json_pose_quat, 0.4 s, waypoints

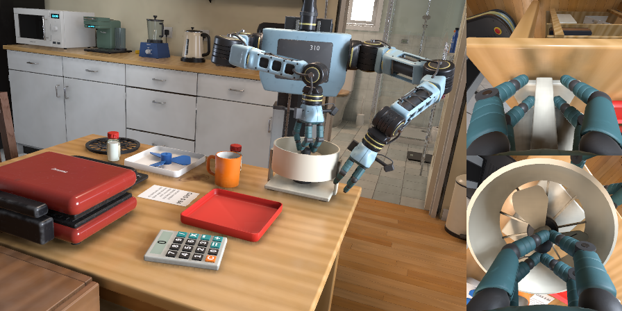R 455 47 137, 1 1 -100, 86 51 1, 0, tips 20 1 128, 19 11 132, -19 0 126, -19 -11 129. L 479 168 51, -9 -43 -90, 98 -22 0, 45, tips 19 31 131, 19 -30 131, -19 -21 131, -19 21 131. Base. Camera 1735 33 498, -94 -15 -30, -18 98 6
{"right": {"position": [0.455, 0.047, 0.137], "rotation": [0.002, 0.494, 0.869, 0.004], "gripper": 0.000, "thumb": [0.020, 0.001, 0.128], "index": [0.019, 0.011, 0.132], "middle": [-0.019, 0.000, 0.126], "ring": [-0.019, -0.011, 0.129]}, "left": {"position": [0.479, 0.168, 0.051], "rotation": [0.141, 0.761, 0.609, -0.175], "gripper": 0.045, "thumb": [0.019, 0.031, 0.131], "index": [0.019, -0.030, 0.131], "middle": [-0.019, -0.021, 0.131], "ring": [-0.019, 0.021, 0.131]}, "base": [0.000, 0.000, 0.000]}

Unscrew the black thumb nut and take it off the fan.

{"right": {"position": [0.454, 0.046, 0.134], "rotation": [0.001, -0.053, 0.999, -0.001], "thumb": [0.018, 0.006, 0.125], "index": [0.019, -0.008, 0.122], "middle": [-0.019, -0.004, 0.123], "ring": [-0.019, 0.001, 0.124]}, "left": {"position": [0.479, 0.169, 0.049], "rotation": [0.139, 0.761, 0.610, -0.174], "index": [0.019, -0.031, 0.131], "middle": [-0.019, 0.000, 0.123], "ring": [-0.019, 0.001, 0.123]}}
